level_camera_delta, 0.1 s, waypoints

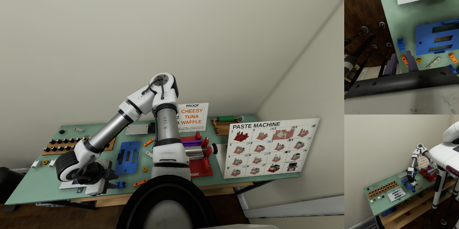R -251 564 125, 17 98 3, -14 0 99, 26. Base. Camera 656, 0 73 68, 100 0 0

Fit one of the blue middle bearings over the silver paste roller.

R500509500500500501500 B500500500
